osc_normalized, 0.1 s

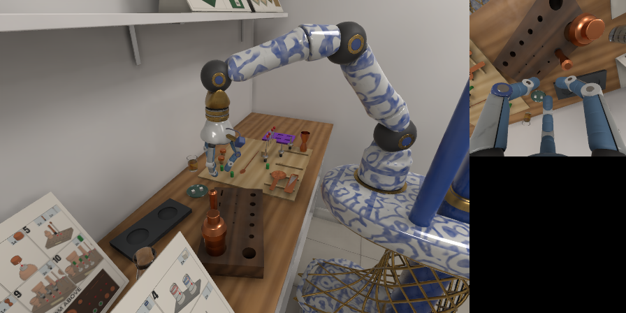R 443 386 239, 2 1 -100, 71 71 2, 31, tips 0 -24 147, 20 12 147, -21 12 147. Base. Camera 58 852 616, 50 -71 -49, -82 -57 -1

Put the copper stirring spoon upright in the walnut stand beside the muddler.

[0.000, 0.000, 0.000, 0.000, 0.000, 0.000, 0.56, 0.000, 0.000, 0.000, 0.000, 0.000, 0.000, 0.000, 0.000, 0.000, 0.000, 0.000, 0.000]
